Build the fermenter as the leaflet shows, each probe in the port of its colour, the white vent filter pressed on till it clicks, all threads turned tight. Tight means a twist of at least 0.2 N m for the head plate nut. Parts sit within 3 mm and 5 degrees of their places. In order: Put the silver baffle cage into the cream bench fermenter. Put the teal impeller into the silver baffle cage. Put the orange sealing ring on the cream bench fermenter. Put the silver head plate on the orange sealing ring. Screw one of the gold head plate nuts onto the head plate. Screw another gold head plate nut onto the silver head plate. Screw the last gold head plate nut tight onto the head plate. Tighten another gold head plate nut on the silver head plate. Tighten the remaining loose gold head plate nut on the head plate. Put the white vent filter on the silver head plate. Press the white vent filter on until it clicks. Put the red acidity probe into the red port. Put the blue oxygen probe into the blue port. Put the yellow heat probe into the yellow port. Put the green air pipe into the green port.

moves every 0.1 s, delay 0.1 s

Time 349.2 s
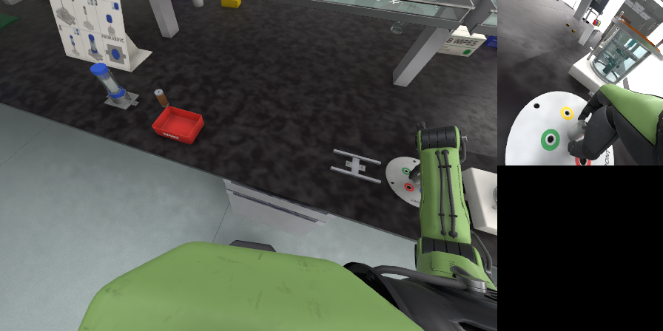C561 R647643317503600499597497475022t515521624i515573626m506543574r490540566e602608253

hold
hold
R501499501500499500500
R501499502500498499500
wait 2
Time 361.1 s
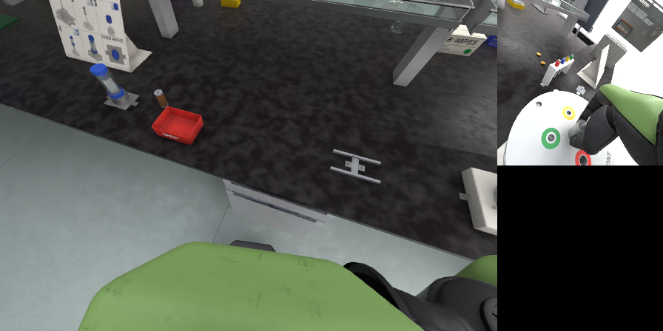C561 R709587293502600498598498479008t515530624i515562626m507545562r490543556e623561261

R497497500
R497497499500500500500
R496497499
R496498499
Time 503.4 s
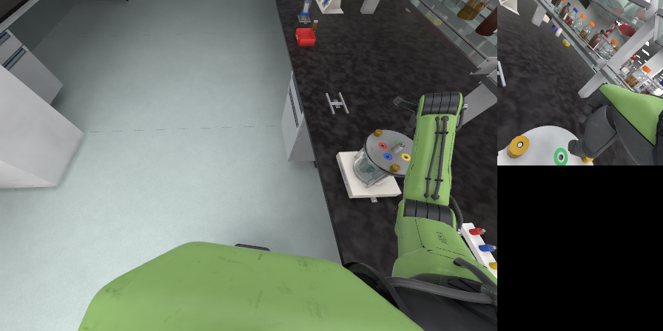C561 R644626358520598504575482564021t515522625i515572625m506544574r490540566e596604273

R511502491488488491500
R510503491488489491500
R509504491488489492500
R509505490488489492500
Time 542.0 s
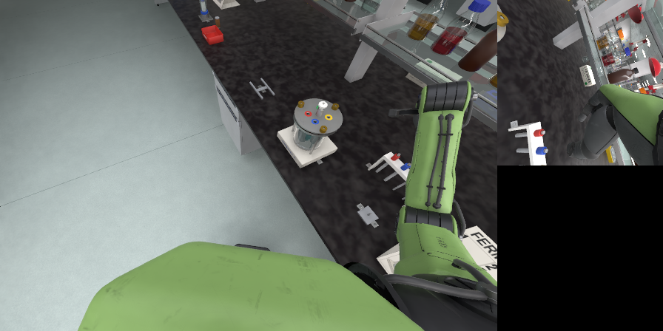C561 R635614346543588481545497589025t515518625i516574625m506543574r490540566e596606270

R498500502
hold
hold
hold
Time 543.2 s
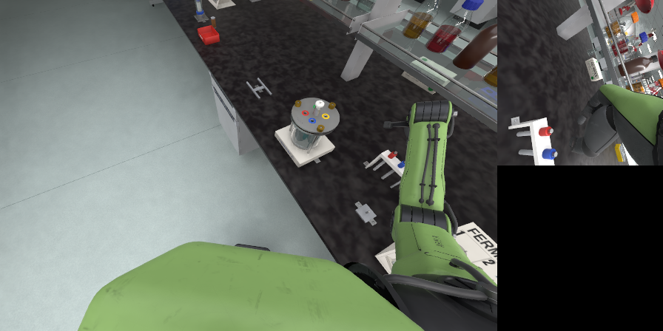C561 R645635351540589479546500589013t515527623i516568625m506543573r490540564e594607271

R505515502r500500501
hold
R500500500
hold
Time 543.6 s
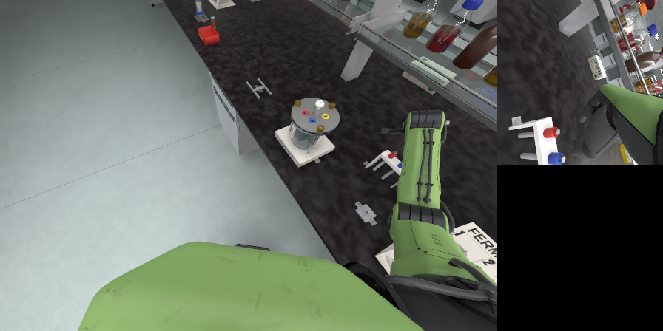C561 R648642352539590480546500589021t515522624i515573626m506544574r490540566e594607271

hold
hold
hold
R500499500
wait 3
R500509501500499500500
R500519501500497500500
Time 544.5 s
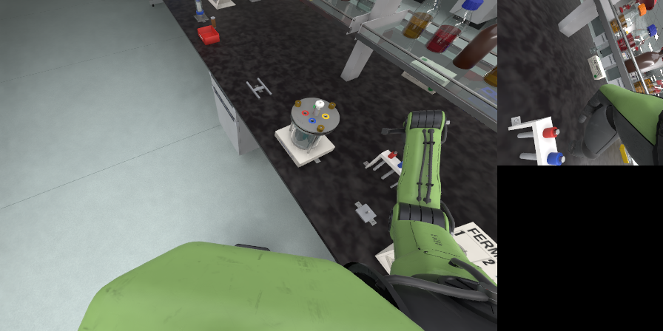C561 R648642352539590480546500589021t514522624i515573626m506544574r490540566e594607271

R500526501499497500500
R500527501500497500500
R500525501500497500500
R499523500500497500500
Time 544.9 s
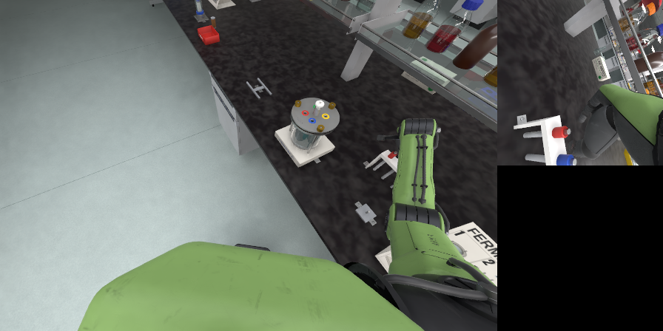C561 R648651353539590481542500591021t514522624i515573626m506544574r490540566e592608271

R499518500500497500500
R499515499
R500508500
R500503500
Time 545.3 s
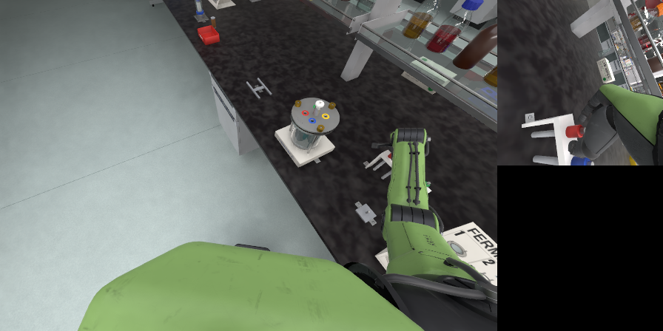C561 R648659353540590483539500592021t514522624i515573626m506544574r490540566e591609271

hold
hold
Rt500506500i500494500
hold
Ri500493500
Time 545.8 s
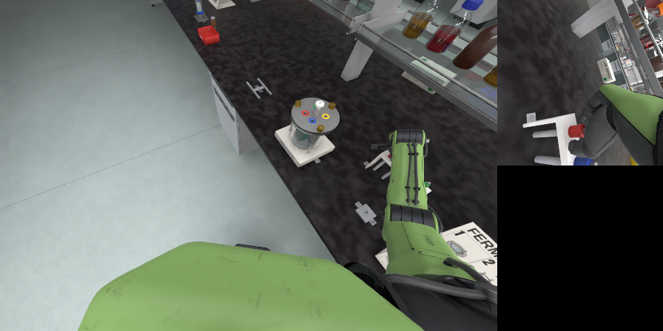C561 R648660353540590483539500592018t515524624i515570626m506544574r490540566e591609271

Rt500505500i500493500
Rt500504500i500493500
Rt501504500i501493500
Rt500504500i501493500
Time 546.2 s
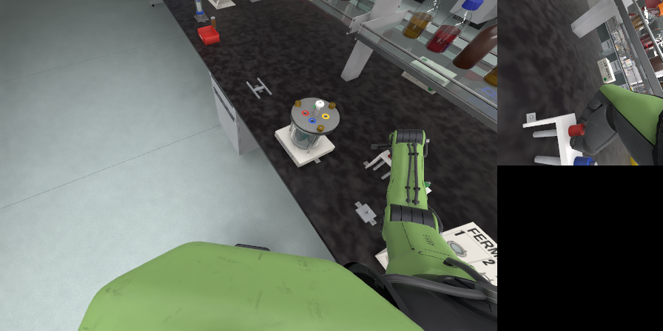C561 R648660353540590483539500592009t515529625i515562626m506544574r490540566e591609271

Rt501504499i501494498
Rt501510497i502488496m500500497r500500497
Rt502517494i503483493
Rt502518494m500500497r500500497
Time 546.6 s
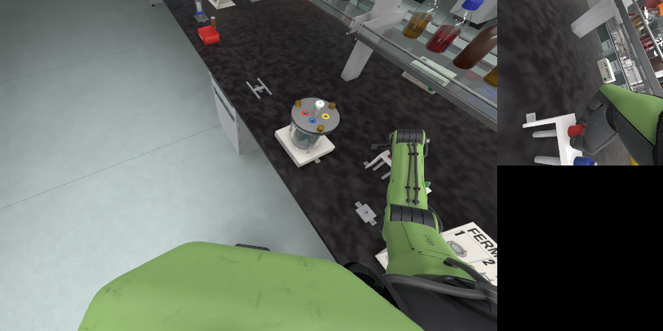C561 R648660353540590483539500592007t515530625i516560626m506544573r490540565e591609271

Rt502519494i503482493m500500497r500500497
R500496500m500500497r500500497
R500490501m500500497
R500482501501502499500m500500497r500501497
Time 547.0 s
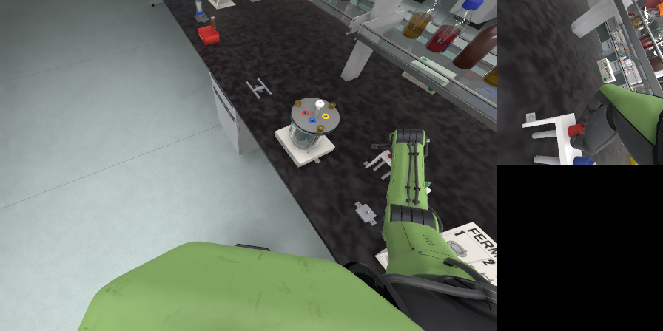C561 R648659353540590483539500592006t515531624i516559626m506544569r490540561e591609271

R500474501501503500500
R500466500500504500500m500500497r500501497
R500458501500505500500
R500454500500505500500m500500497r500501498
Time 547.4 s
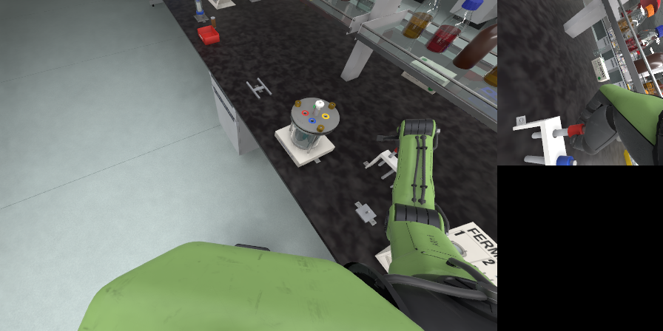C561 R648647353540590482543499590006t515531624i516559626m507544566r490541558e592608271

R500453500500505500500
R500458500500504500500
R500467500m500501498r500501499
R500478500499502500500
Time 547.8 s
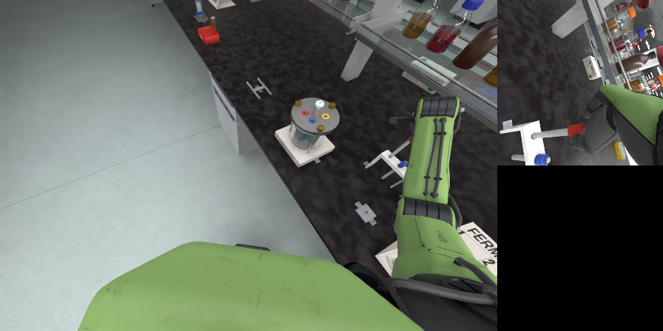C561 R648630353539590480548499587006t515531624i516559626m507544564r490542556e595604274

hold
hold
R500500499
hold
R496498502500499500500
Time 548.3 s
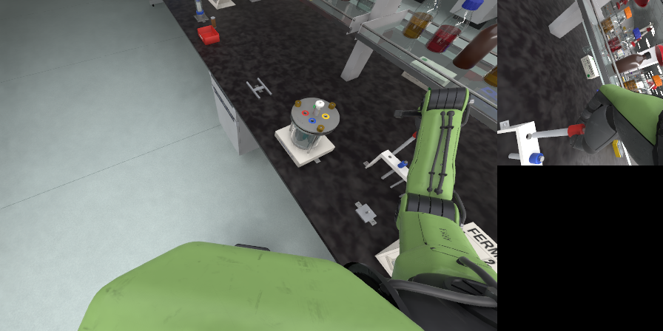C561 R648626353538590479549500587007t515531624i516559626m507545562r490543556e596602275

R488496506500497500500
R478491510501494500500
R469488514501491499500
R460485516500488500500
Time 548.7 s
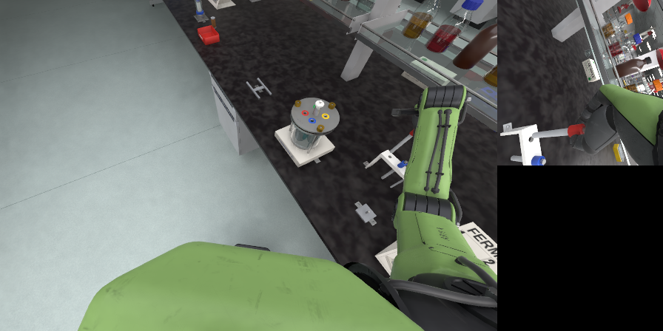C561 R644624355539590481546499589007t515531624i516559626m507545562r490543556e594603276

R455483518500487500500
R451481518500486500500
R450481518500485500500
R449481517500485500500
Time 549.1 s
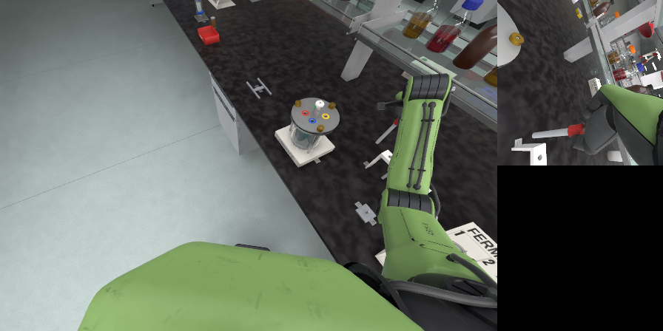C561 R627618362542590488529499596007t515531624i516559626m507545562r490543556e588605280

R449481516500485500500
R449481514500485500500
R449481514500484500500
R448483513500484500500
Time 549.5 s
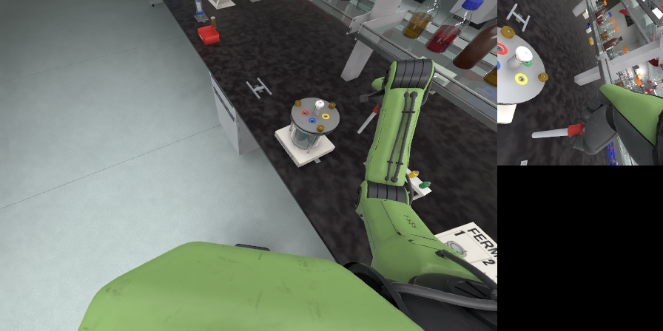C561 R607610369544590498508499600007t515531624i516559626m507545562r490543556e577607287

R447485513499484501500
R447486514499484501500
R447487515500483501500
R448491517500484501500
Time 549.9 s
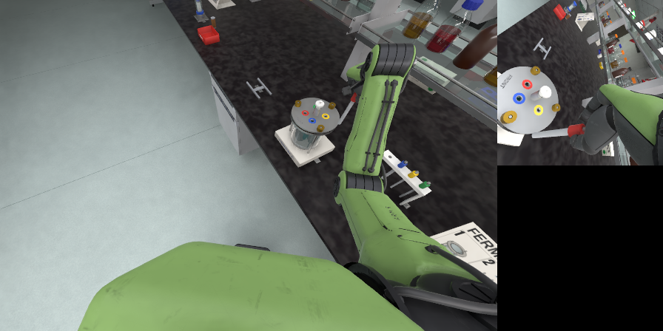C561 R586603374543590507485499599007t515531624i516559626m507545562r490543556e565606293

R450493520500485502500
R456496524499487502500
R466498528500490501500
R479500529500493500500
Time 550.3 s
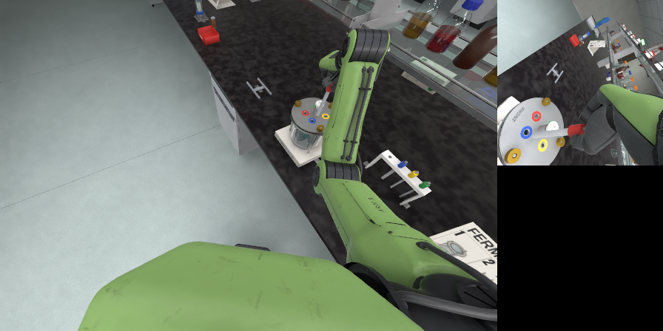C561 R566600383539591516464499593007t515531624i516559626m507545562r490543556e553603300

R491501527501495499500
R498501519501497498500
R500500509
R500499502501500500500
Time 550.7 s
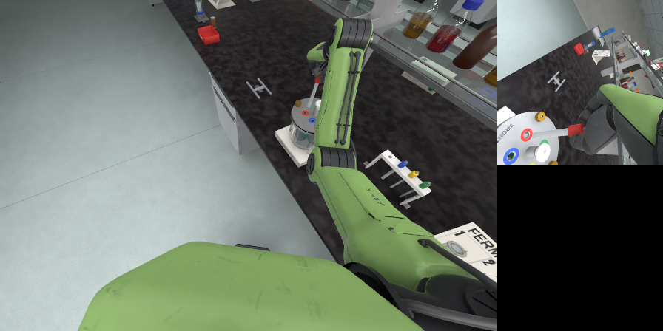C561 R561601393539590519457500590007t515531624i516559626m507545562r490543556e549596304

hold
hold
R499509500501500500500
R499518499
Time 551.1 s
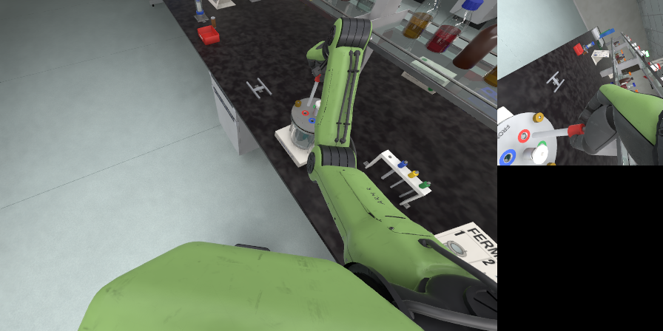C561 R561601394539590520457499590007t515531624i516559626m507545562r490543556e549596305

R499521498
R499517499
R499516499
R499514500
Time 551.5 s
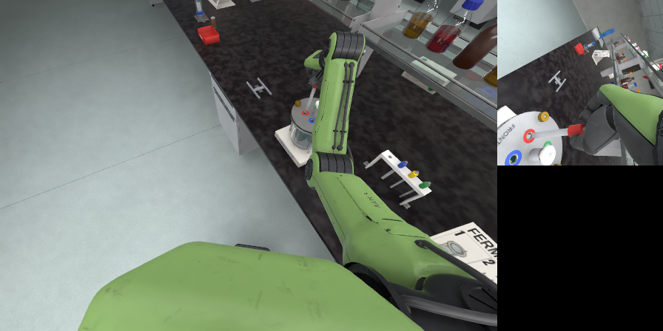C561 R560608394539590520457498590007t515531624i516559626m507545562r490543556e549600302

R500513500
R500512500
R500508500
R500502500
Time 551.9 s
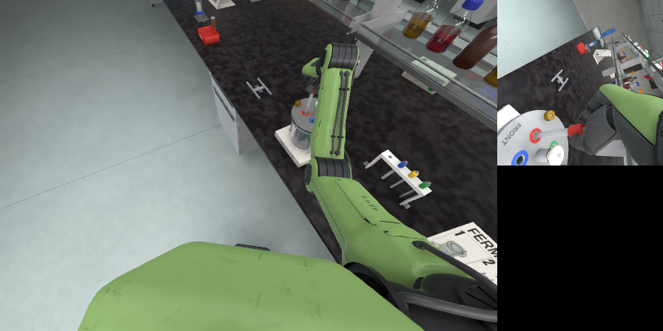C561 R560614394539590520457498590007t515531624i516559626m507545562r490543556e548603300

hold
hold
R500512500
R500525500
R500539499
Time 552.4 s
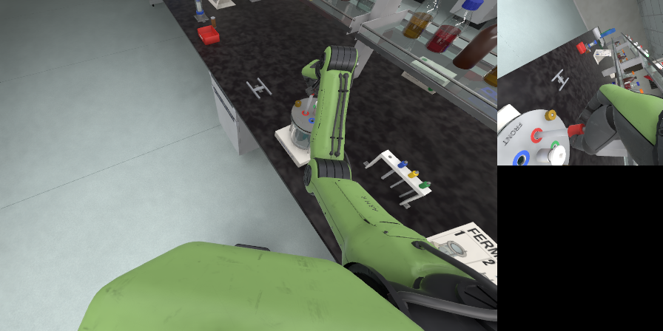C561 R560615394539590520457498590007t515531624i516559626m507545562r490543556e548604299

R500543500
R500541500
R500532500
R499523500
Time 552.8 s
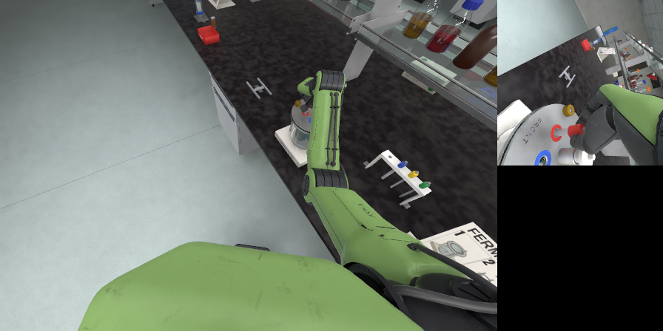C561 R560632394539590520457499590007t515531624i516559626m507545562r490543556e548609295

R499517499
hold
R500502500
hold
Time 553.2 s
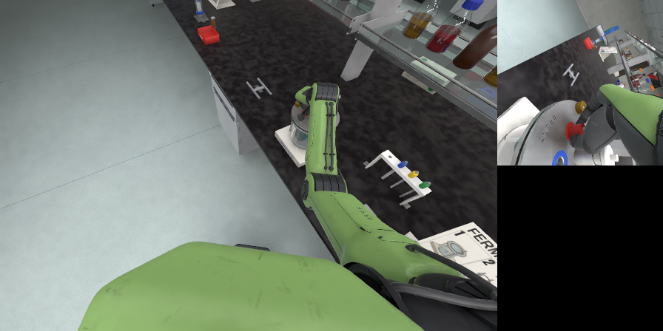C561 R560639394539590520457498590007t515531624i516559626m507545562r490543556e548611293

hold
Rt502509497i501491497
Rt499500500i500499500
Rt500498500i500502500
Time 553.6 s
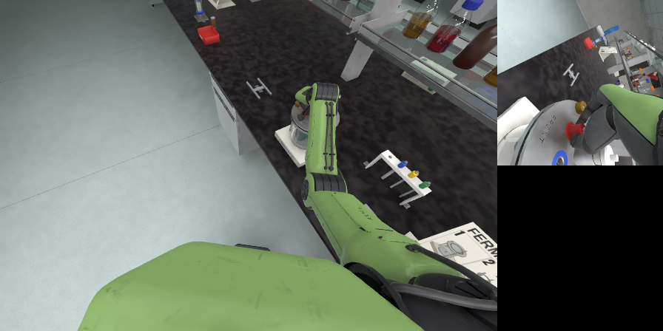C561 R560639394539590520457498590007t515530624i516560626m507545562r490543556e548610293

Rt500497500i500503500
Rt500497500i500503500
Rt500494500i499508500m500500502r500499502
Rt500496500m500497504r500498506
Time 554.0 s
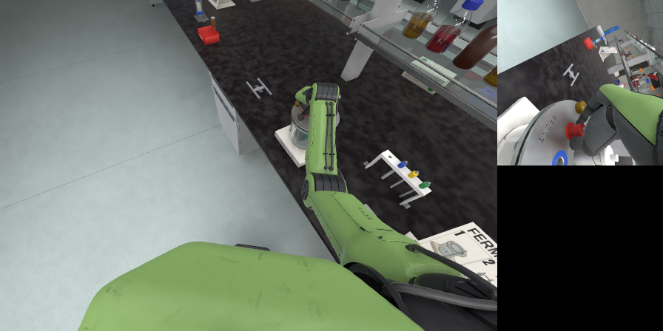C561 R560639394539590520457498590012t515527624i516563626m507545562r490543556e548610293

Rt500498500m500500506r500497507
Rm500498508r500498506
Rm500500506r500499505
R500496500m500500505r500500503
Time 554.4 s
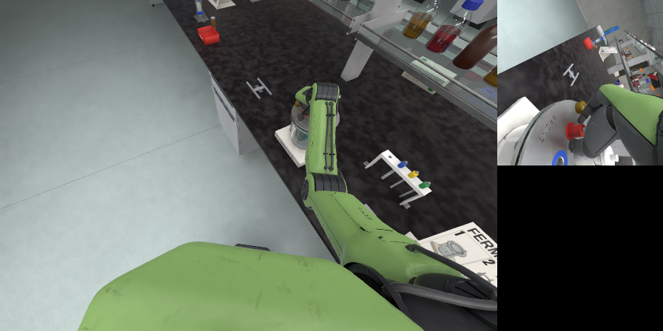C561 R560639394539590520457498590018t515524624i515570626m507543570r490540563e548610293

R500487500m500500502
R500477500m499500502
R499471500r500500501
R499471500
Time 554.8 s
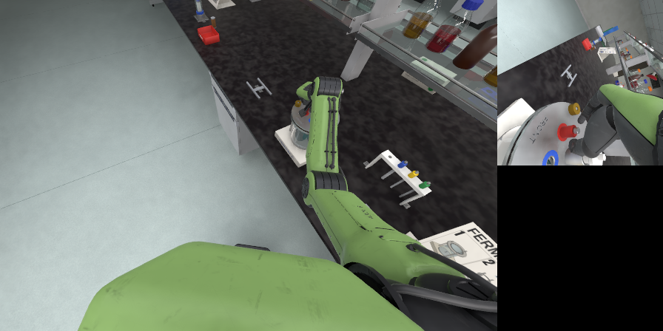C561 R560633394539590520457498590017t515524624i515570626m506543573r490540565e548610294

R500472500m500501501
R500479500
R500490500
hold
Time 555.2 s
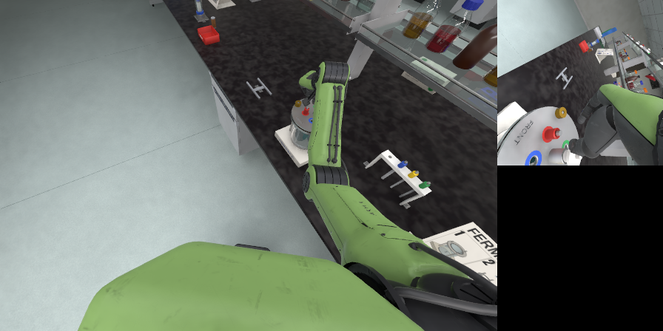C561 R560623394539590520457498590018t515524624i515570626m506544574r490540566e548607297

hold
hold
R508495497500502500500t500497500i500502499
R516490494500506501500
R527487490500509502500
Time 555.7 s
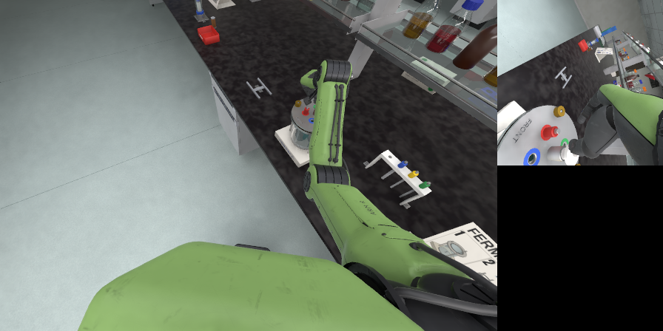C561 R562622393539590520458498591019t515523624i515571625m506544574r490540566e549606297

R535487486500512502500i500501500
R544492482500515502500
R550499479499517502500
R553507478499518502500
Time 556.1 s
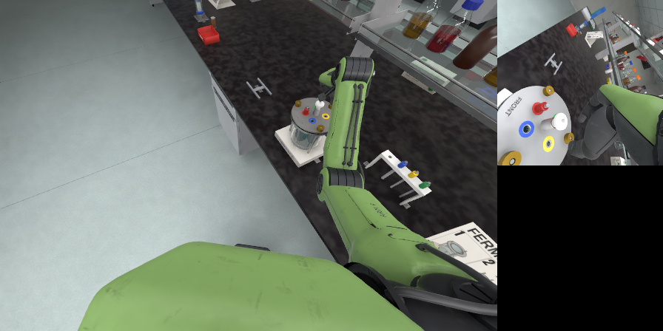C561 R577618387539591513476497597022t515521624i515572625m506544574r490540566e557607295

R553511477499517501500
R552515476499517500500
R551515475499516500500
R550517474499516500500
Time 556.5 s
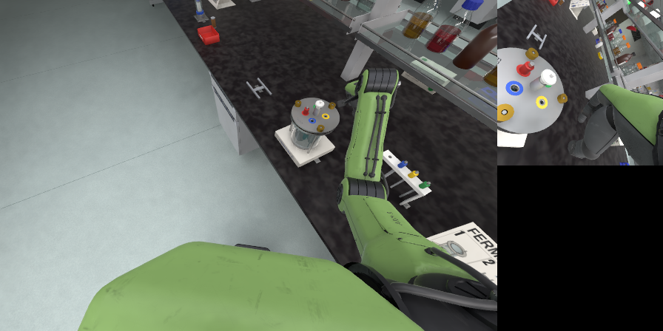C561 R598623377539592502500498600022t515521624i515572625m506544574r490540566e569609289

R550517474499516499500
R550518473499516499500
R549517472499515499500
R548516471499515499500
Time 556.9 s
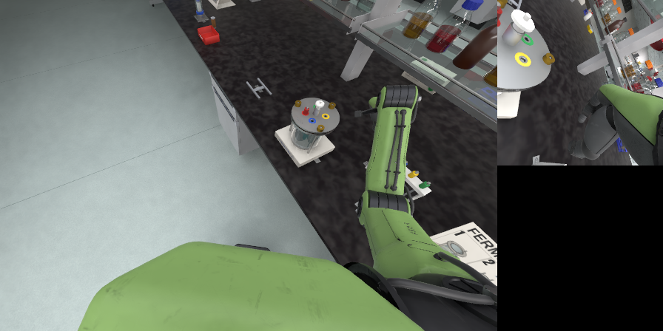C561 R618630366539592492522499597022t515521624i515572625m506544574r490540566e580610281

R547516470499515499500
R547516469499515499500
R547516468499515498500
R543515469499513498500
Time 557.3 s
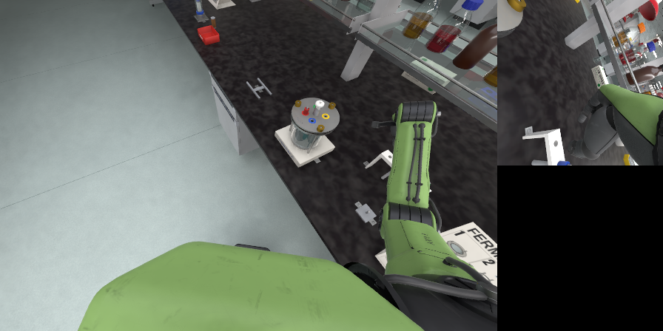C561 R637637354538591482543500590022t515521624i515572625m506544574r490540566e590609272

R538513472500512498500
R530509477500510499500
R522506483500507499500
R511503490
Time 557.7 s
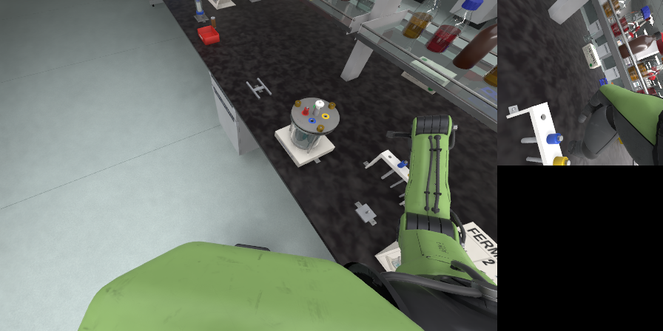C561 R651642343536590476557500582022t515521624i515572625m506544574r490540566e597607266

hold
R500499499500500500500
hold
R500501500
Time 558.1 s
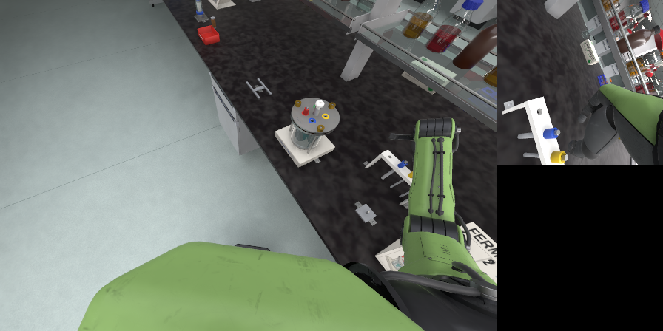C561 R653642341536590475558499581022t515521624i515572625m506544574r490540566e598607264

R500509500500499500500
R500518500499498500500
R500525500499497500500
R500526501500496500500
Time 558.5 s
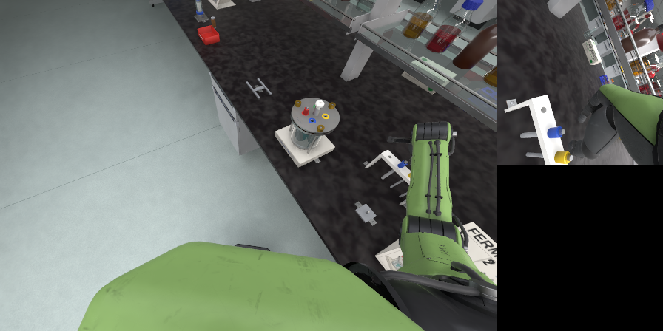C561 R654647341536590475556500583022t515521624i515572625m506544574r490540566e598608264

R500525500500496500500
R500521500500496500500
R499518500500497500500
R499514500
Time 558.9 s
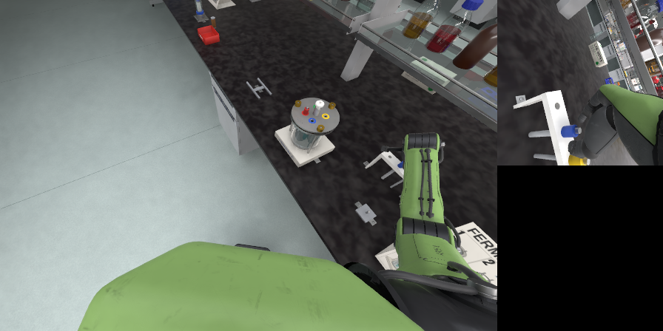C561 R654656341537590477552501585022t515521624i515572625m506544574r490540566e596610264

R499508500501499500500
R500503500500499500500
hold
hold
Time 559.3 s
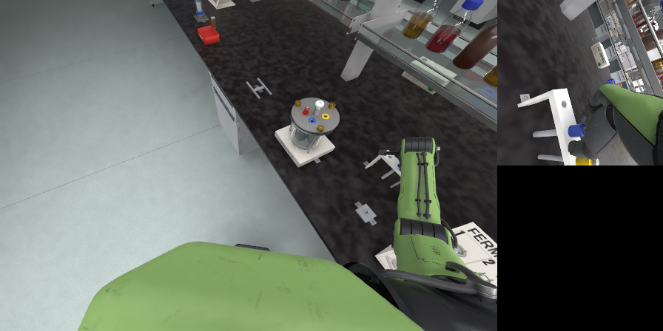C561 R654660341538590477551501586022t515521624i515572625m506544574r490540566e595610264

R499500500t501504500i500497500
Rt501505500i500496500
Rt500505500i500496500
Rt500504500i500496500
Rt500504500i500496500
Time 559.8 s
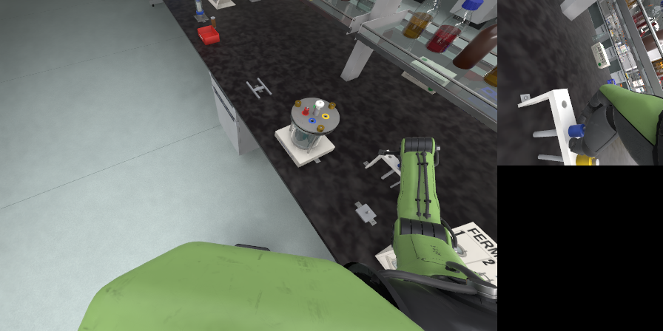C561 R654660341538590477550501586015t515526624i515569625m506544574r490540566e595610264

Rt500504500i500496500
Rt500504500i500496500
Rt500504500i500496500
Rt500504500i500496500
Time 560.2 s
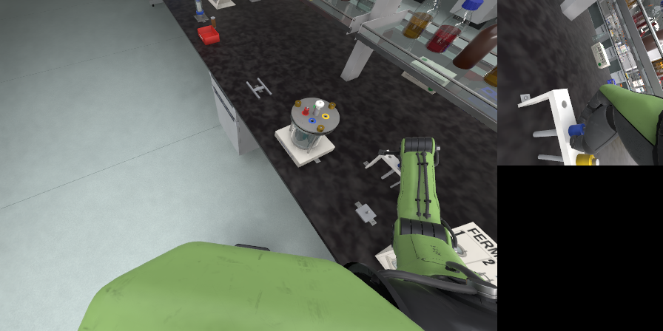C561 R654660341538590477550501586009t515530624i516564625m506544574r490540566e595610264

Rt500499500i500495500
Rt500503499i500496499
Rt500510497i501491497m500500497r500501498
Rt501518494i502486494r500500497
Rt502518494i503485495m500500497
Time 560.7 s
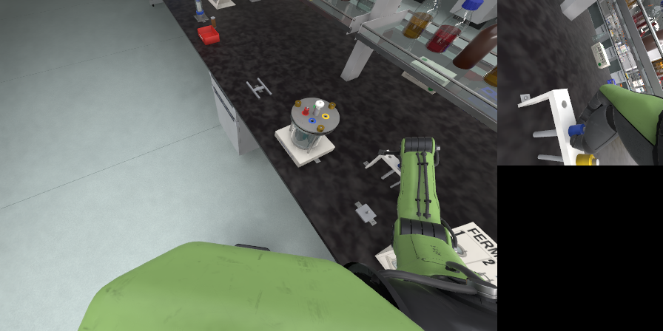C561 R654660341537590477550501586007t515531624i515561625m506544573r490540565e595610264

Rt502518495m500500497r500500497
Rt502517495m500500497r500500497
R500498500i502484494m500500497
R500493501501501500500m500500497r500500497
